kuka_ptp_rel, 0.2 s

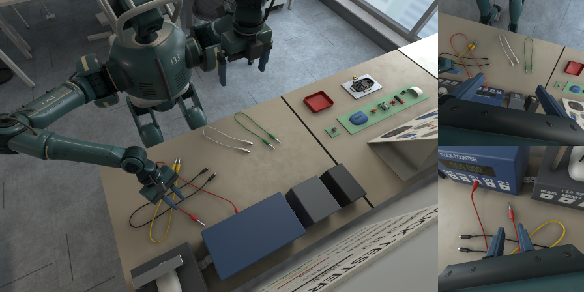R joints 119 41 -122 112 -100 44 47, 527 -121 89, 51 28 -82, 48 -88 0, 27. L joints 160 28 -126 82 146 -105 42, 377 177 386, 0 0 -100, 0 100 0, 110. Torso joints 264. Base. Camera 769 -85 813, -44 21 -87, 44 90 0

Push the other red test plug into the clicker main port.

R: PTP_REL {A1 -0.31, A2 0.52, A3 -0.14, A4 0.20, A5 -0.40, A6 -0.57, A7 -0.46}
